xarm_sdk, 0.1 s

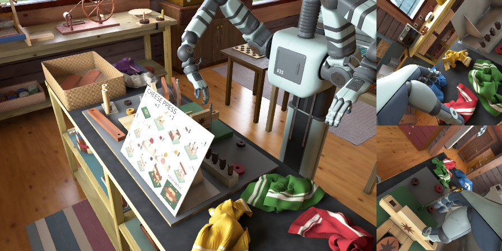R 458 -168 1006, 0 1 -100, 6 100 1, 43, tips 13 12 104, 20 67 106, 5 67 105, -8 34 53. L 358 368 1155, 0 0 -100, -100 0 0, 81, tips 13 10 103, 18 -89 104, 3 -89 105, -11 -90 102. Base. Camera 1167 745 1633, -48 -68 -55, -82 58 0
right.set_servo_cartesian([457.6, -167.6, 1006.2, 179.6, -0.1, 176.6])
right.set_gripper_position(449)
right.move_thumb(12.8, 11.7, 104.3)
right.move_index(19.7, 66.7, 105.5)
right.move_middle(5.2, 67.1, 105.4)
right.move_ring(-8.5, 34.4, 53.0)
left.set_servo_cartesian([358.1, 367.7, 1155.4, 179.9, -0.1, -90.0])
left.set_gripper_position(850)
left.move_thumb(12.6, 10.3, 103.3)
left.move_index(17.7, -89.0, 104.3)
left.move_middle(3.3, -89.5, 105.3)
left.move_ring(-10.5, -90.1, 102.1)
base.move(0.0, 0.0, 0.0)

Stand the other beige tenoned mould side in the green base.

right.set_servo_cartesian([461.8, -177.0, 1028.7, 179.6, -0.1, 174.6])
right.set_gripper_position(450)
right.move_thumb(12.9, 11.3, 104.3)
right.move_index(19.6, 67.0, 105.5)
right.move_middle(5.2, 67.4, 105.4)
right.move_ring(-8.5, 33.8, 55.6)
left.set_servo_cartesian([358.5, 367.6, 1155.3, 179.9, -0.1, -90.0])
